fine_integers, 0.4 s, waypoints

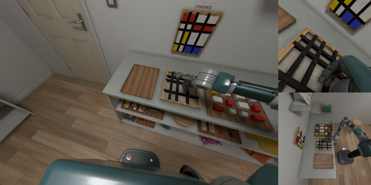R 522 -238 87, 1 -1 -100, 98 -20 1, 19, tips 15 30 125, 24 63 126, 6 64 125, -10 40 64, -22 39 59. Base. Camera 125 4 554, 58 7 -81, 12 -99 0
52171,-23812,8655,24212,19795,10,1877,1454,2985,12463,2365,6347,12571,624,6379,12532,-1024,4032,6427,-2152,3919,5890,0,0,0

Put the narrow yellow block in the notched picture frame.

52176,-23693,8660,24211,19796,10,1873,1466,2961,12467,2369,6352,12570,622,6406,12534,-1025,4033,6565,-2130,3910,5945,319,-2273,24
